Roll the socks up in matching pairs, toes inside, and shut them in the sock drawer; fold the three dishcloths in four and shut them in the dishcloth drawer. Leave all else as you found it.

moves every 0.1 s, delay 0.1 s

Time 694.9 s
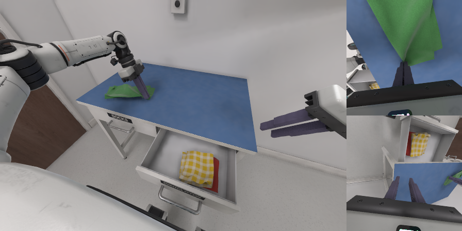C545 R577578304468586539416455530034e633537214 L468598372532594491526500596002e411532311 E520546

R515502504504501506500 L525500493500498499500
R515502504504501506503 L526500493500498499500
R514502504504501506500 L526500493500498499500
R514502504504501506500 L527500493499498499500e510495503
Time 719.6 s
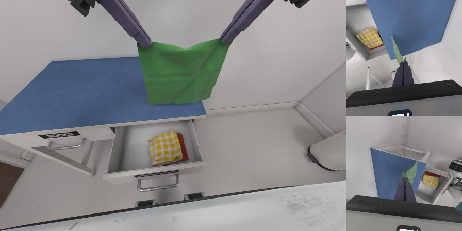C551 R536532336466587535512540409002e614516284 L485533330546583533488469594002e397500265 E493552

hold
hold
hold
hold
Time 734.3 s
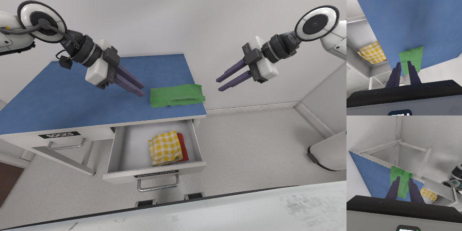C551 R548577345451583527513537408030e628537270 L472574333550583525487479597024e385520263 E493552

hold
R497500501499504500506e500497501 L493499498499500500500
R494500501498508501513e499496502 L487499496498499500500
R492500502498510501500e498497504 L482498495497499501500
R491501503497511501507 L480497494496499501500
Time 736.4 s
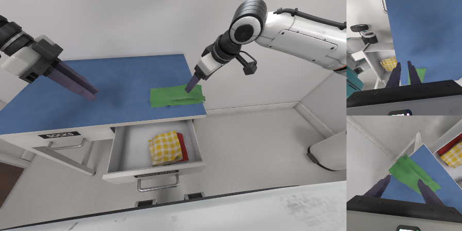C551 R525580350479589541423511437097e608532292 L434570321543590509479500598024e374520248 E493552

R482504501496517502500
R482504500496517502506
R482506500496517502500
R482507500496516502506
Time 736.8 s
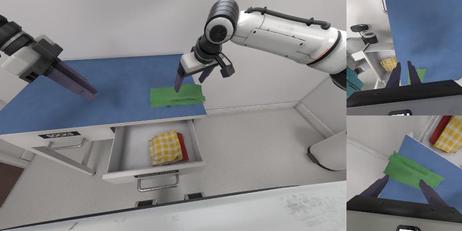C551 R517581351487591539409505459109e597531298 L434570321543590509479500598024e375520248 E493552

R483507500496515501500
R485507500496514501506
R487507500497511502500
R490508500498509501506
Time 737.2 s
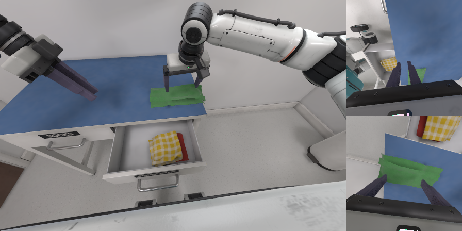C551 R510585350494593536402501480121e585531303 L434570321543590509479500598024e375520248 E493552

R493508500499506501500
R495508500499504501500
R497510500
R499512500
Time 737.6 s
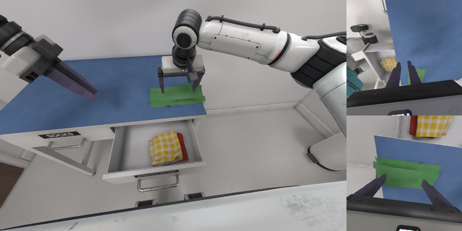C551 R507588350496594534401500489127e581533304 L434570321543590509479500598024e375520248 E493552

R500512500
R501512500
R501510500
R500507500
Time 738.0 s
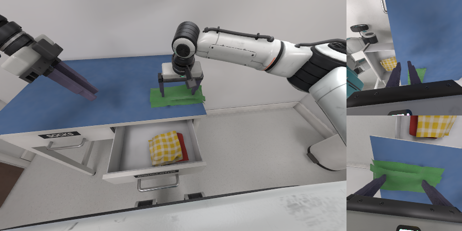C551 R507594350496594534401500489127e581536304 L434570321543590509479500598024e375520248 E493552

R499505500
R500504500
R500503500
hold
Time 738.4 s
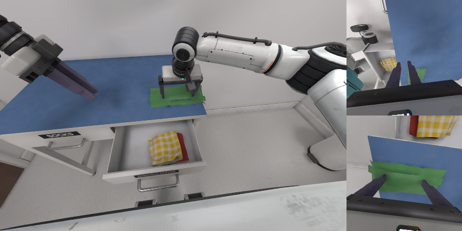C551 R507596351496594534401500489127e581537305 L434570321543590509479500598024e375520248 E493552

hold
R500501498
R500501496
R501501495
R501501493e501497500
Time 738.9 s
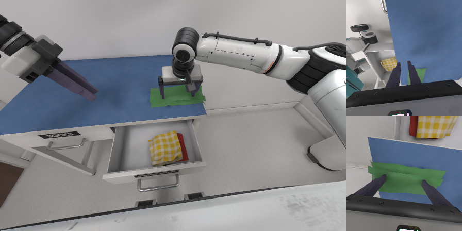C551 R507596350496594534401500489127e581537304 L434570321543590509479500598024e375520248 E493552

R501501493
R501501493
R501501493
R500501494
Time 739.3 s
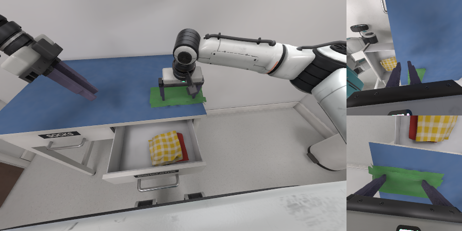C551 R507596347496594534401500489127e582536304 L434570321543590509479500598024e375520248 E493552

R500501495
R501502496
hold
hold
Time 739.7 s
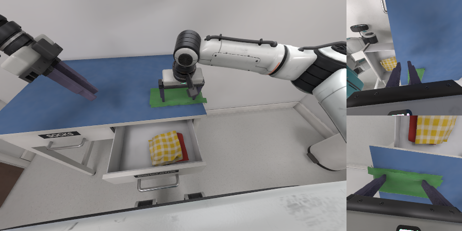C551 R507596345496594535401500489127e583536304 L434570321543590509479500598024e375520248 E493552

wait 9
R500501500500500500500 L502500503502503500500
R500501501502500500500 L505501506505507500497
R500501503503500500500 L507501508506509500500
R500501504504500500500 L507501509506510499500
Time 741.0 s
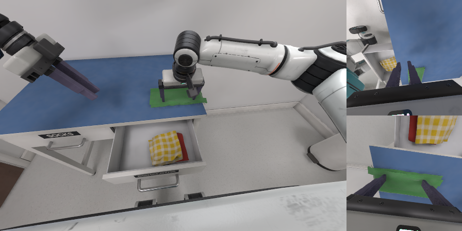C551 R507596345496593536401500489127e583536304 L435570322543590510485497599024e375520248 E493552

R500501506504500501500 L507502510507511499500
R500501506505500501500 L508502510508511499496
R500501506505500500500 L509501511509512499500
R499501506505500500500 L509502512510513499500
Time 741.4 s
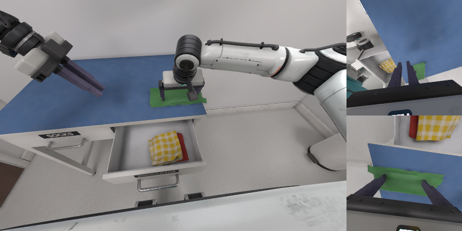C551 R507595346495591541401500489127e584537304 L438570326546588511499488599017e376522251 E493552

R499501506505500501500 L509502513510514500500
R500501506505500501500 L510502513510514500496
R500501506505500500500 L510502512510514499500
R500501505504501500500 L510502513510515499500
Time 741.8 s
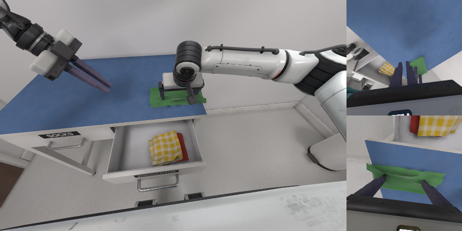C551 R507595349494588548401500489127e585537303 L443571332549586515522471593013e378523255 E493552

R500501504503500501500 L511501514510515499500
R500501503502500501500 L512502513510515499496e506503509
L512502513511514499500e506502509
R500502502501500500500 L512503513510514500500
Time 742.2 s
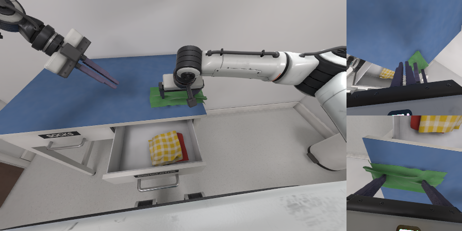C551 R507595350494585552401499489127e585538303 L448572338554582515542457580008e381526260 E493552

L513503513510514500500
R501501501500500500500 L514503512510513499500
L514503512509512499500
L515503512508512499497
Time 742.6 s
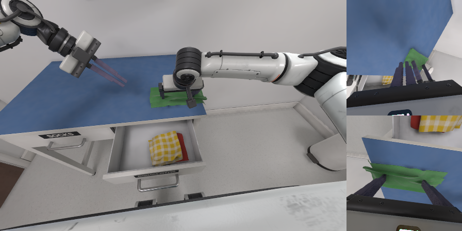C551 R506596350494585553401500489127e585538303 L453573343558580516556447564008e384528265 E493552

L516503511507511500500
L516503510507510500500
L516503510507509499500
L516504509506507499497
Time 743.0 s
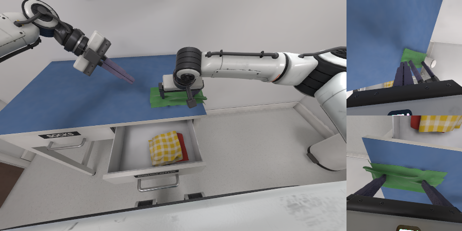C551 R507595350494585552401500489127e585538303 L461575348561578514567440544001e390530270 E493552

L519505508505506500500
L523506508504506500500
L526508509504505500500
L529511509504505500500
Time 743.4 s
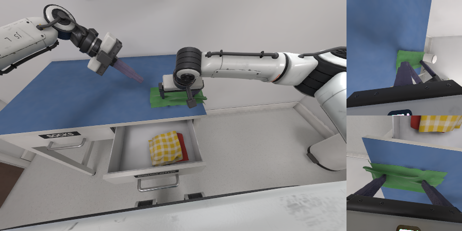C551 R507595350494585553401500489127e585538303 L469577352563576513570436531000e395532275 E493552

L532512509503505500500
L533513510503505500500
L532513509504504499500
L531513508503504499500
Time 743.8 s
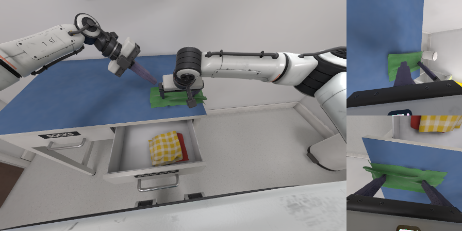C551 R507595350494585552401500489127e585538303 L483582356564576512573435522000e405535282 E493552

L529511508503503500500
L526510507503503500500
L520509506502502500500
R500502502 L516506505502501500500
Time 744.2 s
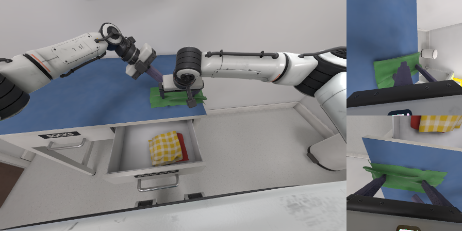C551 R507595350494585552401500489127e585538303 L496587360566575511573433515000e415538287 E493552

L509503502501501500500
hold
hold
hold
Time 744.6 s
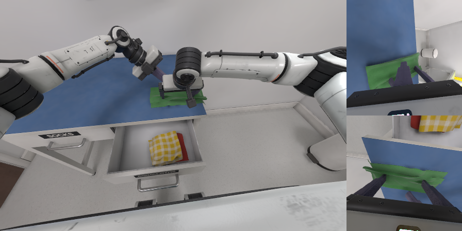C551 R506596350494585552401500489127e585538303 L501589361566575511573433513000e420539288 E493552

L503505501
L506510502
L507512501
L506511501
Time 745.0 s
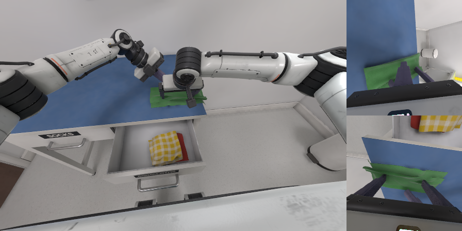C551 R506596350494585552401500489127e585538303 L502591361566574511573433513000e421540288 E493552

L504509501
L503508501
L501506501
L501504501
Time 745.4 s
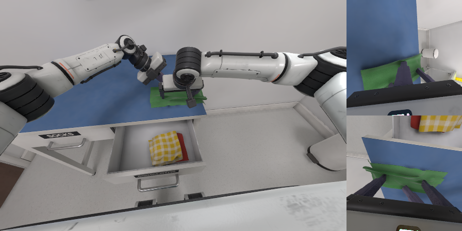C551 R506596350494585552401500489127e585538303 L504595362566574511573433513000e423542289 E493552

R501501500
R501502499
R501502498
R501502496
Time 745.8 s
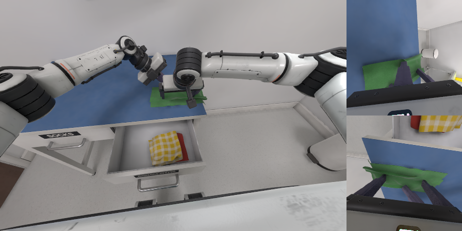C551 R507595350494585553401500489127e585538303 L504595362566574511573433513000e423543289 E493552

R501502494
R501502493
R501502493
R500502493
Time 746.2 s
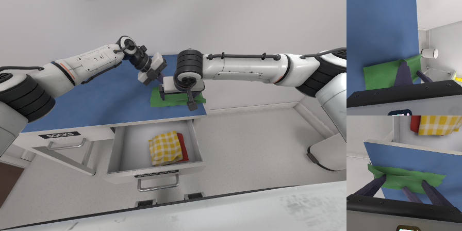C551 R507595348494585553401500489127e586538303 L504595362566574511573433513000e423543289 E493552

R500502493
R501502493
R501502494
R500502495
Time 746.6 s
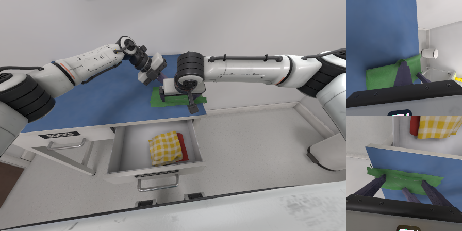C551 R507595345494584553401500489127e586538303 L504595362566574511573433513000e423543289 E493552

hold
hold
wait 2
R500502497
R500502495
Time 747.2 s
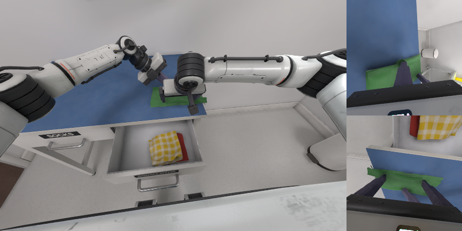C551 R507595344494584553401500489127e586538303 L504595362566574511573433513000e423543289 E493552

R500502494e500497500
R500502494
R500502493
R500502493
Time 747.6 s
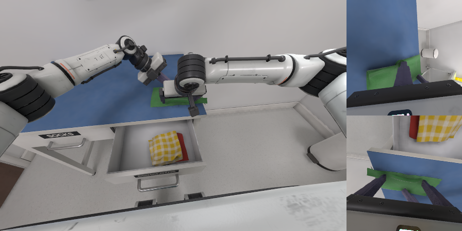C551 R508595342494584553401500489127e587537303 L504595362566574511573433513000e423543289 E493552

R500502493
R501502494
R501502494
R501501494
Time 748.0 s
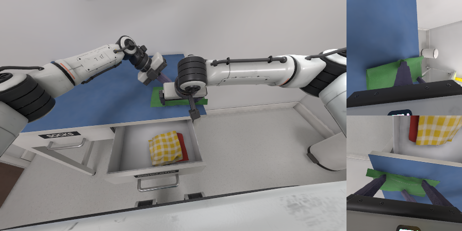C551 R508595340494584553401500489127e587537303 L504595362566574511573433513000e423543289 E493552

R500501495
R500501497
hold
hold
